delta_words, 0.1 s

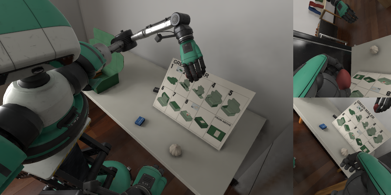R 2 534 186, 4 100 6, 41 -7 91, 63, tips 15 8 125, 21 86 126, 4 86 125, -13 86 122, -28 88 110. L 191 370 556, 42 91 -2, 9 -2 100, 36, tips 14 -19 124, 21 -71 126, 4 -69 125, -13 -64 121, -28 -66 110. Base. Camera 1477, 1 66 75, 100 -1 0

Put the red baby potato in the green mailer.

R right 0 close 1t500499500i500500500m500500500r500500500l500499500 L left 30 down 21 near 52 tipaway 2 tipleft 4 close 15t502482496i499511497m500505498r500500500l500500500 B500500500
